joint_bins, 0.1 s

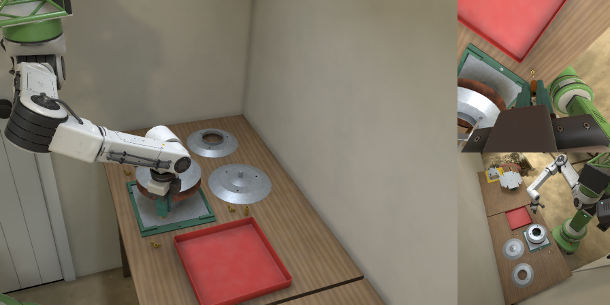R joints 115 101 -118 114 -90 60 -126, 491 -335 171, 0 1 -100, -85 -53 0, 13. Torso joints 557. Base. Camera 5 -1142 1044, 54 61 -58, 78 -63 6

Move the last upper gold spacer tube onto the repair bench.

126 120 121 120 121 124 126 24 128 128 128 128
